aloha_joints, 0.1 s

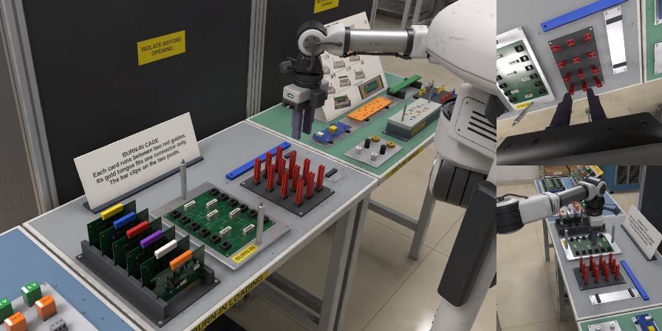R joints 62 105 -87 113 -75 87 -141, 687 -33 185, -1 0 -100, 20 -98 0, 28. Torso joints 641. Base. Camera -121 686 737, 70 -49 -52, -55 -83 5
[1.082, 1.834, -1.513, 1.968, -1.301, 1.526, -2.458, 0.26, 0.641, 0.000, 0.000, 0.000]

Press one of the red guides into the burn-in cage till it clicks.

[0.940, 1.794, -1.587, 1.850, -1.355, 1.500, -2.471, 0.26, 0.641, 0.000, 0.000, 0.000]
